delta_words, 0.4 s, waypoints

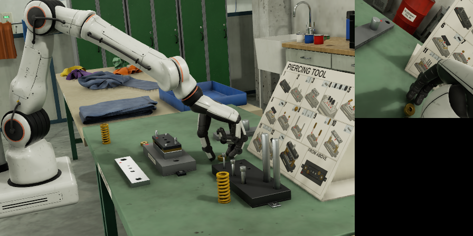R 93 444 1301, 0 100 0, 98 0 21, 36, tips 22 37 177, 34 94 178, 9 94 178, -14 57 94, -30 55 84. Base. Camera 469, -2 24 97, 100 9 0

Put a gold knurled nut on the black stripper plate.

R down 2 tipaway 0 close 14t500506500i500490500m500492500r500500500l500500500 B500500500
